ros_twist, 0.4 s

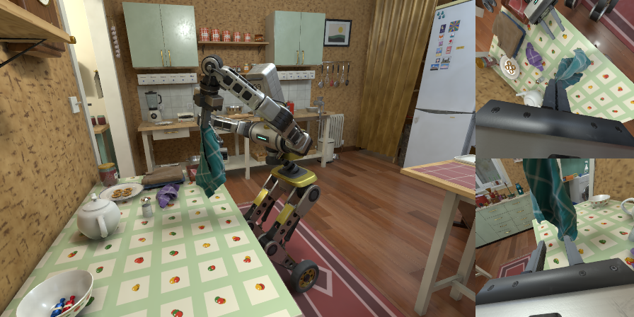R 424 73 924, 44 87 -21, 89 -45 -1, 36. L 502 189 1134, 8 -33 -94, -24 91 -34, 2. Base. Camera 796 983 1268, -45 -84 -31, -87 48 -4

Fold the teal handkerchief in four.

right_twist: {linear: {x: -0.003, y: 0.016, z: 0.003}, angular: {x: 0.00, y: 0.00, z: 0.00}}
right_gripper: {position: 0.036}
left_twist: {linear: {x: 0.005, y: -0.005, z: -0.004}, angular: {x: 0.01, y: -0.01, z: -0.62}}
left_gripper: {position: 0.003}
cmd_vel: {linear: {x: 0.000, y: 0.000}, angular: {z: 0.000}}
